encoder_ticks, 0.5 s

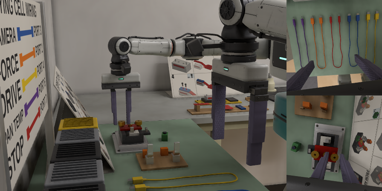R joints 87 34 -82 62 85 -95 -67, 591 -277 84, 0 0 -100, 100 8 0, 34. L joints 103 58 -84 120 -75 101 -107, 373 240 180, 0 0 -100, 17 -99 0, 128. Torso joints 328. Base. Camera 596 852 420, -7 -97 -21, -100 8 -2
3036,2437,1118,2758,3012,972,1287,34,3222,2712,1091,3414,1192,3198,834,128,328,0,0,2048

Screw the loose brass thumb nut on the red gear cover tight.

3037,2436,1113,2757,3013,974,518,34,3219,2712,1090,3415,1189,3195,834,128,331,0,0,2048
